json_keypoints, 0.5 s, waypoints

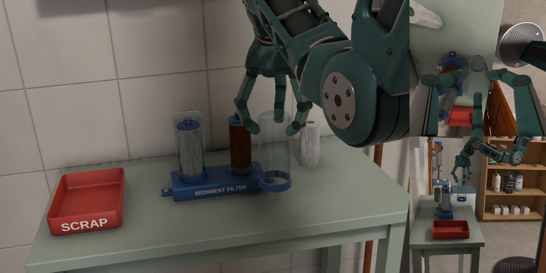R 486 153 169, 0 0 -100, -99 16 0, 51, tips 0 -34 151, 28 16 151, -31 18 151. Camera -214 147 454, 90 17 -40, 15 -99 -7
{"arm": {"points": [486.0, 153.6, 289.5, 520.9, 147.7, 169.4, 450.6, 159.0, 169.5], "thumb": [0.0, -34.1, 151.5], "index": [27.7, 16.0, 151.2], "middle": [-30.8, 17.8, 151.4]}}

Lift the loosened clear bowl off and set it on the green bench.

{"arm": {"points": [484.8, 153.1, 239.3, 512.2, 148.4, 119.2, 456.7, 157.3, 119.3], "thumb": [0.0, -9.0, 141.0], "index": [0.1, 0.0, 136.8], "middle": [-1.8, -4.2, 135.4]}}
